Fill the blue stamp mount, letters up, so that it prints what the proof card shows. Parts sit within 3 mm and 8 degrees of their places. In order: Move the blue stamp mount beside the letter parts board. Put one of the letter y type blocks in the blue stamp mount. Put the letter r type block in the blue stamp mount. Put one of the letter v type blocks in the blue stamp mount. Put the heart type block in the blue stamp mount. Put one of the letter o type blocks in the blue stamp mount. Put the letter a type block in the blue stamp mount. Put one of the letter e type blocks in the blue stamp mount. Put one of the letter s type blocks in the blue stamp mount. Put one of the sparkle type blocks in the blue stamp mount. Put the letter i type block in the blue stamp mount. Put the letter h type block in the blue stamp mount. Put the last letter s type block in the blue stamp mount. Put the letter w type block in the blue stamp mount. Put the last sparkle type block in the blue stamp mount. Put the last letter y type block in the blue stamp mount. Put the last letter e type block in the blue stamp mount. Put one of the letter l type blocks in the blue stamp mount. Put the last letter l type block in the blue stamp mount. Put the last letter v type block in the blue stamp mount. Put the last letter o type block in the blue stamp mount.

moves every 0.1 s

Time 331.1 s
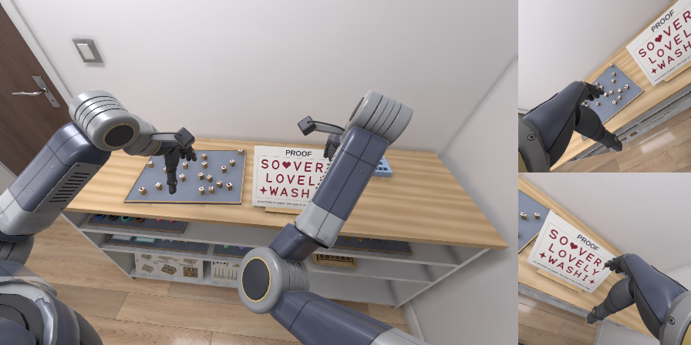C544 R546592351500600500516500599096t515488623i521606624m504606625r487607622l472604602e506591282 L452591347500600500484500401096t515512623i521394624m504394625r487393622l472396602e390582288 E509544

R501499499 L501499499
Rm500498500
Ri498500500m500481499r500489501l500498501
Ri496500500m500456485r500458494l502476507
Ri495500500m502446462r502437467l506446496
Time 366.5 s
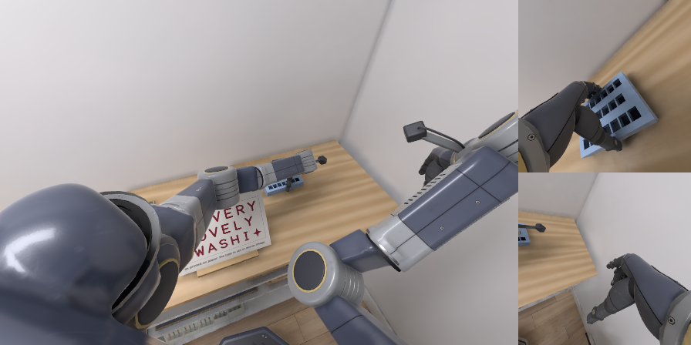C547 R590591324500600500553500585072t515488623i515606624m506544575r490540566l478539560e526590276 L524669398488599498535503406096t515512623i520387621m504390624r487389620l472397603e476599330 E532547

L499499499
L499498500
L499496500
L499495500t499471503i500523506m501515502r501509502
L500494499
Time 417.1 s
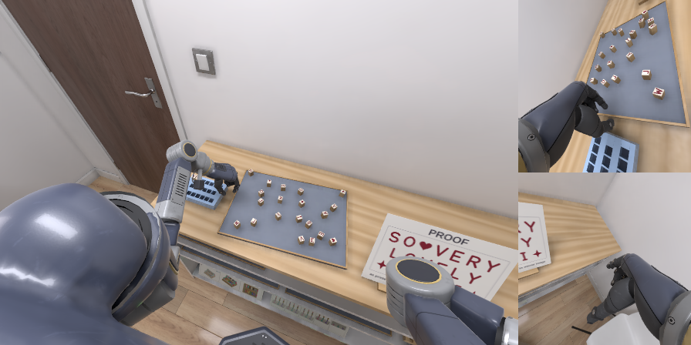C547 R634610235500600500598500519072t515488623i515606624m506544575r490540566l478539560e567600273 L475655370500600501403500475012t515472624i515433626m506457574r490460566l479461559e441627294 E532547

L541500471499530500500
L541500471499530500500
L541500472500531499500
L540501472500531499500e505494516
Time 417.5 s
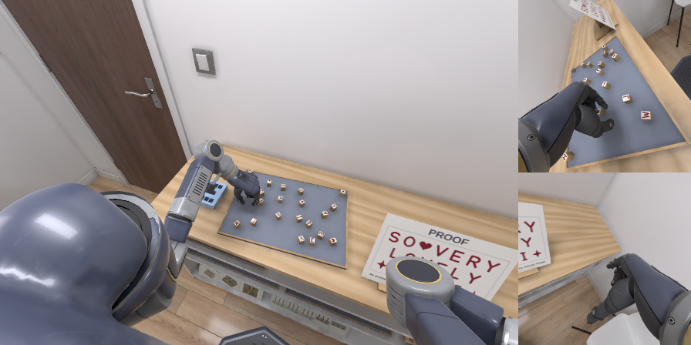C547 R634610235500600500598500519072t515488623i515606624m506544575r490540566l478539560e567600273 L493656358500600501402500521012t515472624i515433626m506457574r490460566l479461559e444626298 E532547

L540501472500530500500
L540500472500530500500
L541500472499530500500
L541500472500530500500
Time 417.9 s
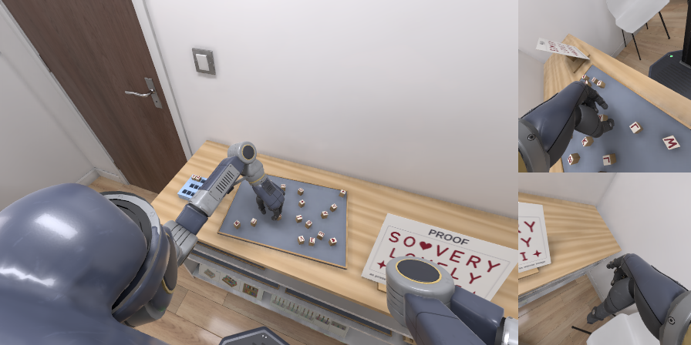C547 R634610235500600500598500519072t515488623i515606624m506544575r490540566l478539560e567600273 L508656347500600500419500559012t515472624i515433626m506457574r490460566l479461559e449623306 E532547

L540500471500530500500
L540500472500530499500
L537500474500528499500
L533502477500525500500
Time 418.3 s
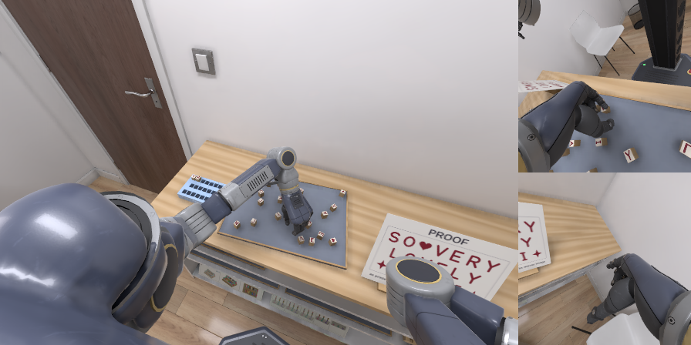C547 R634610235500600500598500519072t515488623i515606624m506544575r490540566l478539560e567600273 L528657334500600500458500591012t515472624i515433626m506457574r490460566l479461559e460618315 E532547

L523507484500517500500
L513511490500510499500
L504508495
L500502499500501500500
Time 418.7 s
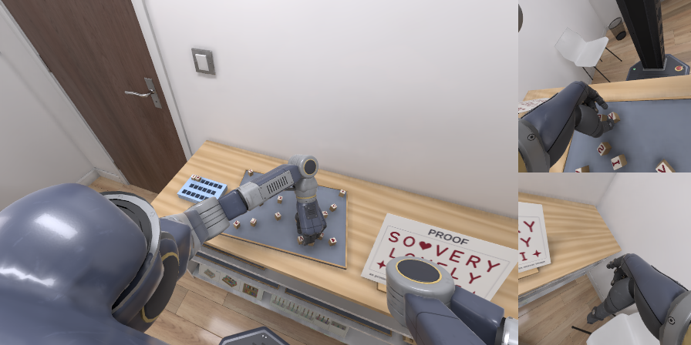C547 R634610235500600500598500519072t515488623i515606624m506544575r490540566l478539560e567600273 L535660329500600500475500597012t515472624i515433626m506457574r490460566l479461559e467616317 E532547

hold
hold
hold
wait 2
L498500499
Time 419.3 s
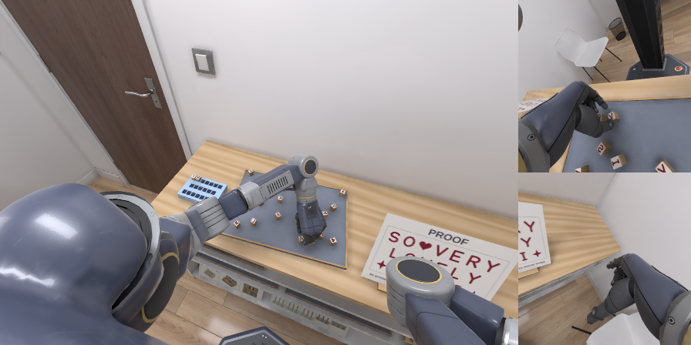C547 R634610235500600500598500519072t515488623i515606624m506544575r490540566l478539560e567600273 L535660329500600500475500597012t515472624i515433626m506457574r490460566l479461559e467615318 E532547

hold
hold
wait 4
L500505501500499499500t500502500i500499499
L500511502
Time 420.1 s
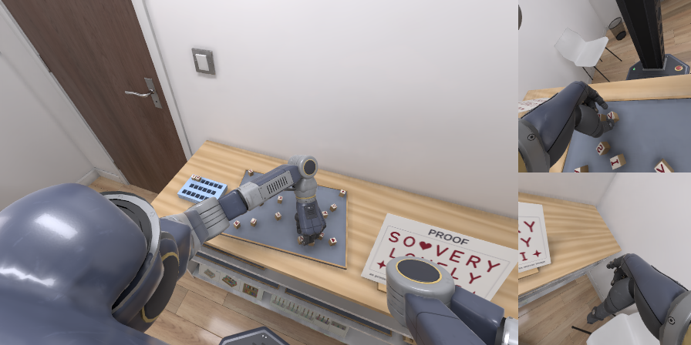C547 R634610235500600500598500519072t515488623i515606624m506544575r490540566l478539560e567600273 L535660329500600500475500597012t515472624i515433626m506457574r490460566l479461559e467616317 E532547

L500514501e501498501
L500513499500500500500e501498501
L499508500
hold
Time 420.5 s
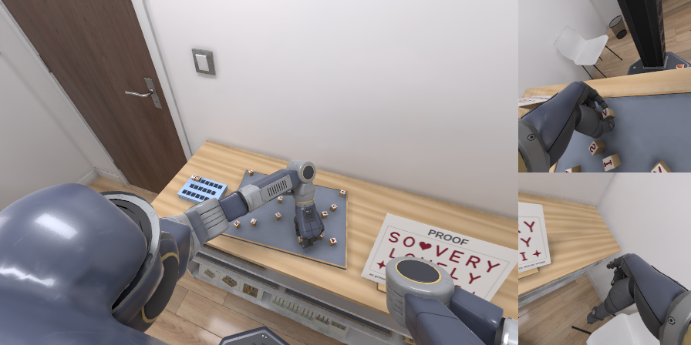C547 R634611235500600500598500519072t515488623i515606624m506544575r490540566l478539560e567600273 L535667330500600500474500597014t515474624i516433625m506457574r490460566l479461559e467616317 E532547

hold
hold
Lt500495500i500503500
hold
Lt500495500
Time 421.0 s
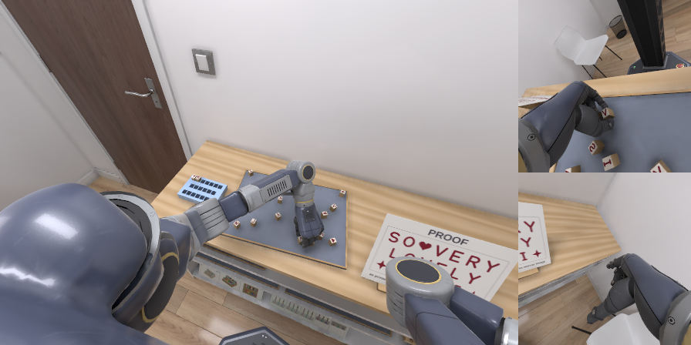C547 R634610235500600500598500519072t515488623i515606624m506544575r490540566l478539560e567600273 L535667330500600500474500597011t515472624i516434625m506457574r490460566l479461559e467616317 E532547

Lt500496500i500503500
Lt500496500
Lt500496500i500503500
Lt500499500i499500500
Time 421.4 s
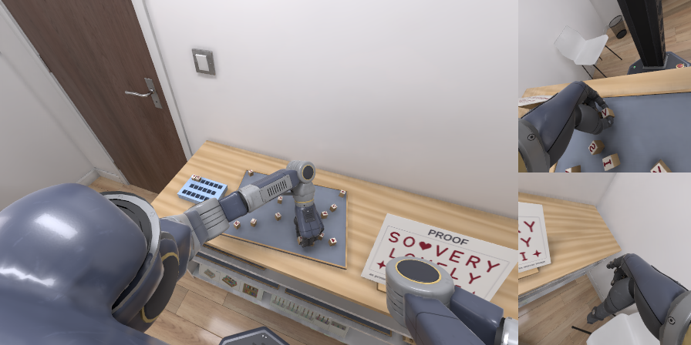C547 R634610235500600500598500519072t515488623i515606624m506544575r490540566l478539560e567600273 L535667330500600500474500597005t515467625i516436625m506457574r490460566l479461559e467616317 E532547

Lt500495498i500505499m500500499r500500499l500500499
Lt500493497i501506498m500500497r500500497l500500497
Lt500493498i501508498l501500497
L500494499m500500497r500500497
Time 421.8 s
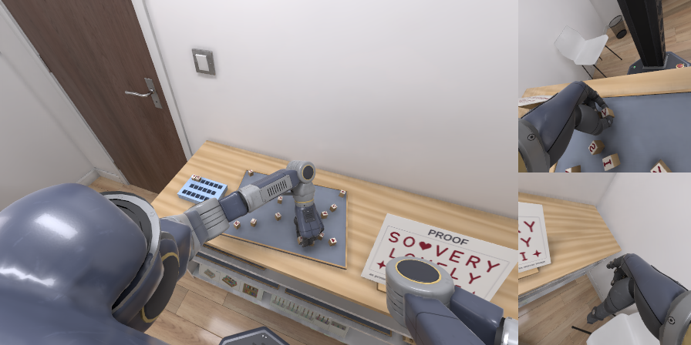C547 R634610235500600500598500519072t515488623i515606624m506544575r490540566l478539560e567600273 L535667330500600500474500597004t515466624i515437625m506457571r490460563l479461557e467616317 E532547

L500484499m500500497r500500497l501499498
L495474502500497500500m500500497l500500498
L488466506500491500500i501506498m500500497r500500497l500500498
L479471513500483500500
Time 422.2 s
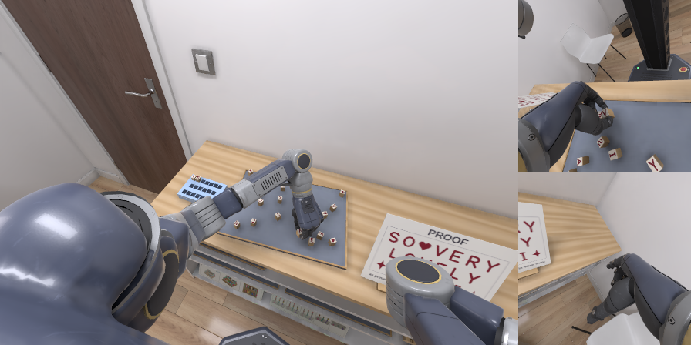C547 R634611235500600500598500519072t515488623i515606624m506544575r490540566l478539560e566600273 L533657331501600500468500595004t515466624i515438625m506456568r490460560l479461555e464615318 E532547

L469486520500475500500m500500497r500499498l500499498
L463497524499471500500
L461500526499469500500
L461500526500469501500m500499499r499499499l500499499e475511480
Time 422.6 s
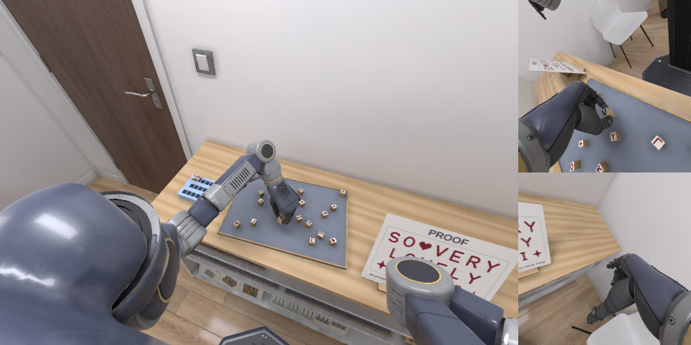C547 R634610235500600500598500519072t515488623i515606624m506544575r490540566l478539560e567600273 L516653343501600500428501569004t515466624i515437625m506456565r491459559l479460553e453621310 E532547

L462500525500469501500e479509481
L462499525500469500500
L462499525500469500500
L462499525500469500500
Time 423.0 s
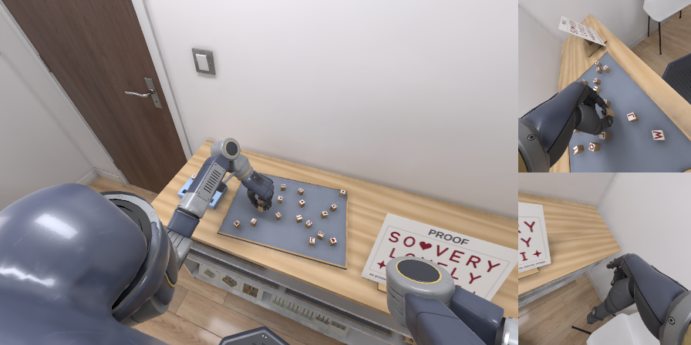C547 R634610235500600500598500519072t515488623i515606624m506544575r490540566l478539560e567600273 L499653355501600499404501529005t515466624i515437625m506456564r490458558l478459552e445625301 E532547

L462500525500469501500
L462499526501469501500
L462499526501470500500
L462499525500470500500
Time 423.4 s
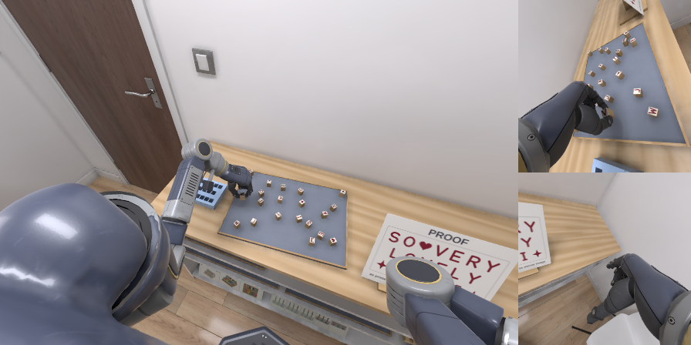C547 R634610235500600500598500519072t515488623i515606624m506544575r490540566l478539560e567600273 L482653366501600500402501482005t515466624i515437625m506456564r490458558l478459552e443627295 E532547

L462500525500469501500
L462499525500469501500e495501495
L463499525500469500500e495500497
L462499525501469500500e497499498
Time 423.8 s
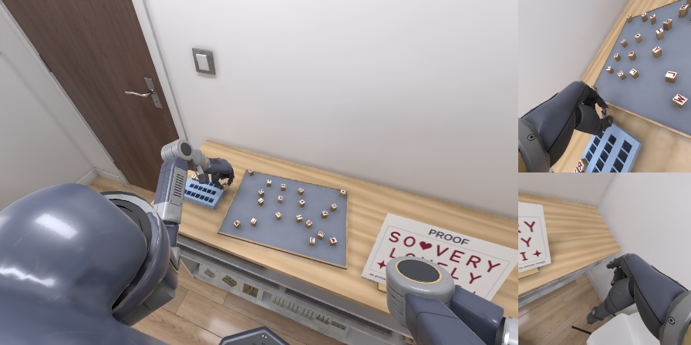C547 R634610235500600500598500519072t515488623i515606624m506544575r490540566l478539560e567600273 L466653378501600499421500439005t515466624i515437625m506456564r490458558l478459552e441627293 E532547

L462499525501469501500
L464499524500470501500
L467499522500472500500
L473502518501478500500
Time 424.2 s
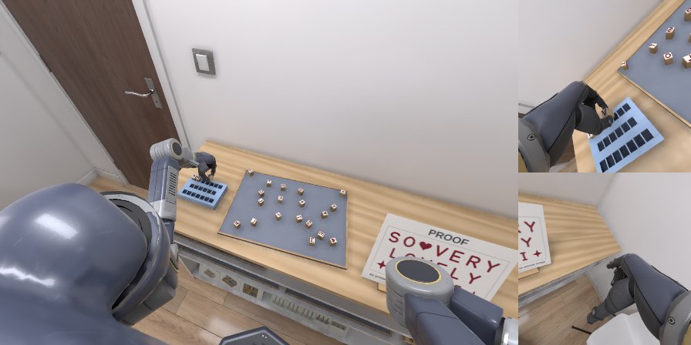C547 R634610235500600500598500519072t515488623i515606624m506544575r490540566l478539560e567600273 L450653388501600499454500411005t515466624i515437625m506456564r490458558l478459552e441627294 E532547

L482506512501485501500
L490507506500492501500
L497503501500497501500
hold
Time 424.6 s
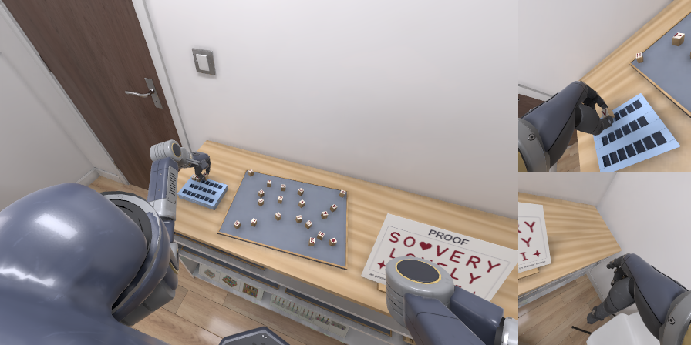C547 R634610235500600500598500519072t515488623i515606624m506544575r490540566l478539560e567600273 L447655391500600500464500407005t515466624i515437625m506456564r490458558l478459552e441626294 E532547

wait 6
L501499499
hold
hold
hold
